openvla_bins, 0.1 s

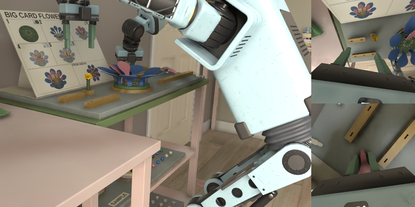R -131 -137 1492, -19 80 57, 93 -5 37, 29. L -237 -184 1049, -5 97 25, 76 -13 64, 71. Base. Camera 1085, 5 -97 -25

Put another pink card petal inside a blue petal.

128 128 128 128 128 128 61 128 128 128 128 128 128 165 128 128 128
